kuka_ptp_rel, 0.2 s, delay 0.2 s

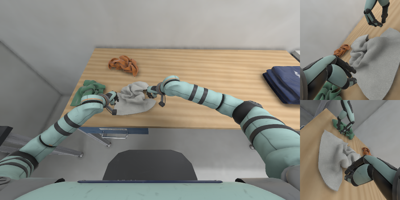R joints 51 34 -60 98 61 -62 31, 474 -10 870, 9 0 -100, 57 82 5, 0, tips 11 36 103, 18 48 106, 3 48 105. L joints 16 43 -31 122 38 -80 63, 442 198 870, 14 0 -99, -97 19 -13, 9, tips 10 -28 104, 21 -49 107, 2 -50 107. Torso joints 294. Base. Head 0 53. Camera 105 1 1409, 54 0 -84, 0 -100 0

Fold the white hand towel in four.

R: PTP_REL {A1 0.66, A2 0.06, A3 -0.67, A4 -1.46, A5 3.02, A6 1.57, A7 -4.60}
R: GRIP(59.9)
L: PTP_REL {A1 -0.60, A2 -0.32, A3 -0.19, A4 0.07, A5 -0.50, A6 -0.26, A7 0.46}
L: GRIP(62.0)
L: SET_index({index_x -1.3, index_y 0.7, index_z -0.6})
